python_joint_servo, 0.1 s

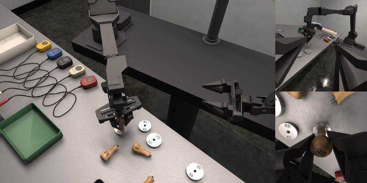R joints 43 45 60 0 75 166, 456 -96 48, 0 1 -100, 84 -55 -1, 27. L joints 45 6 150 153 68 11, 282 128 181, 35 -94 1, -94 -35 0, 66. Camera 796 194 756, -54 -35 -76, -53 85 -1
right.servo_j([0.754, 0.787, 1.046, 0.008, 1.303, 2.904])
right.gripper.move(0.027)
left.servo_j([0.784, 0.098, 2.615, 2.674, 1.191, 0.187])
left.gripper.move(0.066)

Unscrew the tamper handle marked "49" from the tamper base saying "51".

right.servo_j([0.754, 0.771, 1.017, 0.009, 1.352, 2.903])
right.gripper.move(0.017)
left.servo_j([0.799, 0.114, 2.579, 2.690, 1.180, 0.187])
